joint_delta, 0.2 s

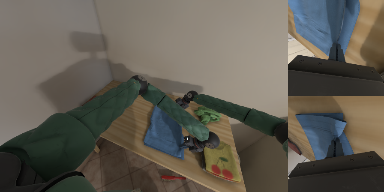R joints 67 37 -89 83 -80 55 -148, 835 -100 831, -4 52 -85, 6 -85 -52, 4. L joints 79 -3 -116 100 81 -98 105, 493 -157 830, 3 52 -85, -5 -85 -52, 2. Torso joints 785. Base. Camera 148 16 1552, 73 19 -66, 25 -97 -1

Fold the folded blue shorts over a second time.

R484506515493522491468496 L495482492478509482500498 B500500500
